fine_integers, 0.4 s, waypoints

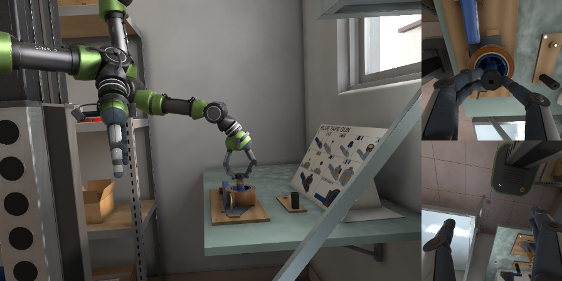R 182 -220 242, 0 0 -100, -26 96 0, 126, tips 0 -75 146, 12 74 147, -12 74 147. L 491 118 122, 0 0 -100, 99 -14 0, 30, tips 0 24 145, 12 -23 146, -12 -23 147. Base. Camera 372 -811 338, 3 99 -10, 100 -3 -6
18245,-22050,24179,-4189,31126,12,12610,0,-7485,14559,1152,7365,14673,-1152,7365,14673,49098,11833,12239,23671,20636,-44,2993,0,2413,14512,1152,-2283,14595,-1152,-2297,14693,0,0,0

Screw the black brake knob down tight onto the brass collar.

18260,-22041,24175,-4189,31130,3,12610,0,-7483,14560,1151,7360,14675,-1152,7360,14675,49065,11870,12096,21664,22721,28,4455,0,3142,14505,1151,-3140,14592,-1152,-3151,14590,-12,-3,-1
